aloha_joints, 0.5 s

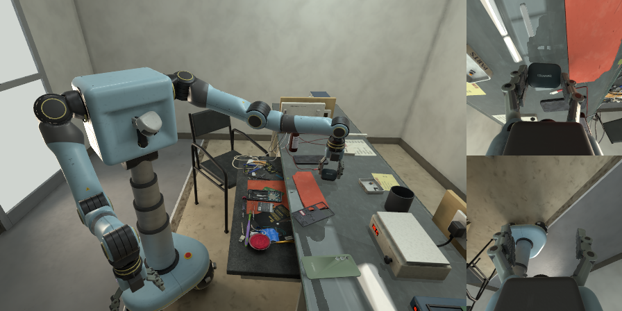R joints 30 0 88 0 -115 0, 513 -241 34, -1 0 -100, 0 -100 0, 104. L joints 68 30 26 4 -94 -84, 579 594 121, -7 12 -99, -83 -55 -1, 60. Torso joints 412. Camera 1007 -306 732, -66 56 -49, 65 76 -1
[1.186, 0.530, 0.454, 0.071, -1.646, -1.469, 0.57, 0.517, -0.001, 1.528, -0.004, -2.006, -0.001, 1.00, 0.412]

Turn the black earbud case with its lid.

[0.880, 0.461, 0.959, -0.181, -1.681, -1.870, 0.49, 0.517, -0.001, 1.527, -0.003, -2.006, -0.001, 1.00, 0.412]
